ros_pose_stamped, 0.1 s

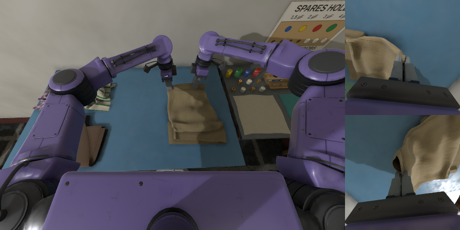R 568 -119 921, -13 13 -98, -99 -3 12, 7. L 564 17 913, -10 -11 -99, 99 3 -10, 9. Base. Head 0 62. Camera 115 0 1432, 47 0 -88, 0 -100 0
right_pose: {position: {x: 0.5682, y: -0.1190, z: 0.9206}, orientation: {x: -0.711, y: 0.697, z: 0.093, w: 0.004}}
right_gripper: {position: 0.0068}
left_pose: {position: {x: 0.5639, y: 0.0166, z: 0.9135}, orientation: {x: 0.693, y: 0.717, z: -0.074, w: 0.004}}
left_gripper: {position: 0.0087}
base: {forward: 0.0000, left: 0.0000, turn_left: 0.000}
head: {pan: 0.000, tilt: 1.081}

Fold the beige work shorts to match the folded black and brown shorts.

right_pose: {position: {x: 0.5575, y: -0.1190, z: 0.9476}, orientation: {x: -0.711, y: 0.697, z: 0.093, w: 0.002}}
right_gripper: {position: 0.0041}
left_pose: {position: {x: 0.5537, y: 0.0166, z: 0.9399}, orientation: {x: 0.693, y: 0.717, z: -0.075, w: 0.002}}
left_gripper: {position: 0.0052}
